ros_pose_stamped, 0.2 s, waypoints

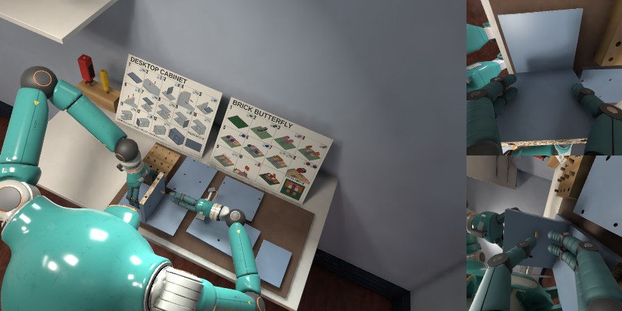R 389 -35 89, -4 99 -12, 30 -10 -95, 18, tips 0 -21 148, 12 14 147, -12 14 146. L 343 56 107, 1 -24 -97, 99 -9 4, 88, tips 0 53 145, 12 -51 147, -12 -52 146. Base. Camera -193 -352 1284, 58 14 -80, 41 -90 13
right_pose: {position: {x: 0.3890, y: -0.0347, z: 0.0892}, orientation: {x: -0.737, y: -0.126, z: -0.089, w: 0.658}}
right_gripper: {position: 0.0178}
right_thumb: {thumb_x: 0.0000, thumb_y: -0.0210, thumb_z: 0.1480}
right_index: {index_x: 0.0115, index_y: 0.0142, index_z: 0.1466}
right_middle: {middle_x: -0.0115, middle_y: 0.0137, middle_z: 0.1462}
left_pose: {position: {x: 0.3430, y: 0.0559, z: 0.1074}, orientation: {x: 0.736, y: 0.666, z: -0.076, w: 0.094}}
left_gripper: {position: 0.0877}
left_thumb: {thumb_x: 0.0000, thumb_y: 0.0532, thumb_z: 0.1450}
left_index: {index_x: 0.0115, index_y: -0.0515, index_z: 0.1466}
left_middle: {middle_x: -0.0115, middle_y: -0.0517, middle_z: 0.1464}
base: {forward: 0.0000, left: 0.0000, turn_left: 0.000}

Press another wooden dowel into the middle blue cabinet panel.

right_pose: {position: {x: 0.4160, y: -0.0385, z: 0.0973}, orientation: {x: -0.774, y: -0.227, z: -0.079, w: 0.586}}
right_gripper: {position: 0.0130}
right_thumb: {thumb_x: 0.0000, thumb_y: -0.0161, thumb_z: 0.1462}
right_index: {index_x: 0.0115, index_y: 0.0140, index_z: 0.1467}
right_middle: {middle_x: -0.0115, middle_y: 0.0140, middle_z: 0.1464}
left_pose: {position: {x: 0.3436, y: 0.0562, z: 0.1071}, orientation: {x: 0.737, y: 0.665, z: -0.077, w: 0.093}}
left_gripper: {position: 0.0872}
left_thumb: {thumb_x: 0.0000, thumb_y: 0.0530, thumb_z: 0.1446}
left_index: {index_x: 0.0115, index_y: -0.0519, index_z: 0.1465}
left_middle: {middle_x: -0.0115, middle_y: -0.0515, middle_z: 0.1465}
base: {forward: 0.0001, left: -0.0001, turn_left: 0.000}
